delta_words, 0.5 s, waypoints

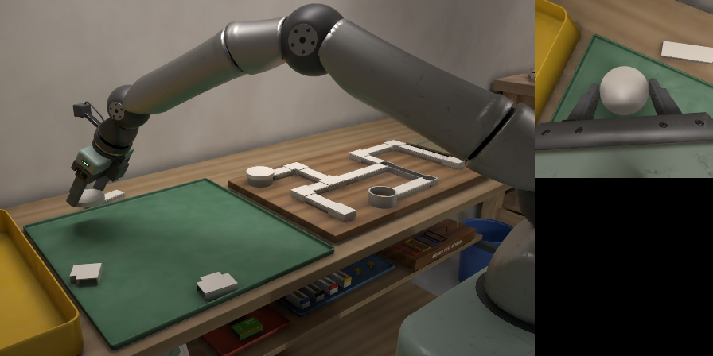R -357 392 910, -52 83 21, 37 0 93, 67. Camera 477, 0 37 93, 100 -1 0

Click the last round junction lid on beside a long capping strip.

R right 189 up 5 away 29 cw 4 close 8
